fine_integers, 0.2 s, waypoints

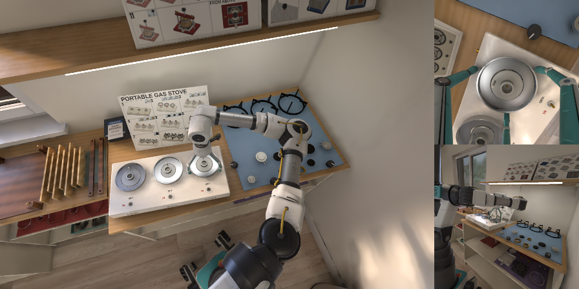R 481 -257 874, 0 0 -100, -83 56 0, 149, tips 0 -81 200, 70 41 200, -71 41 200. Base. Head -39 60. Camera 132 -51 1766, 38 -31 -87, -63 -77 0
48104,-25652,87362,14653,-27773,11,14914,0,-8072,19964,6952,4080,19986,-7059,4089,20014,0,0,0,-6880,10506

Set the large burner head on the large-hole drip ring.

48080,-25844,89627,14655,-27774,13,14920,0,-8013,19960,6992,4089,19979,-7060,4080,20013,4,0,0,-6875,10507
